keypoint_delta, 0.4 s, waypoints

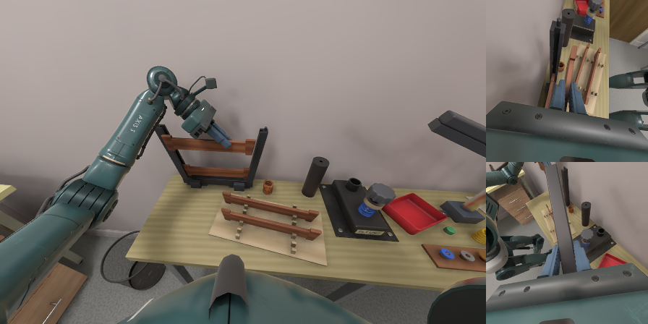R 455 161 151, -68 62 39, 50 0 87, 25. L -47 263 393, 68 73 -7, -9 -1 -100, 9. Base. Head -3 41. Camera 495, 0 65 76, 100 0 0

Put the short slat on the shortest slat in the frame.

R500500500512499521488500479 L501502513502499509500499491 B500500500
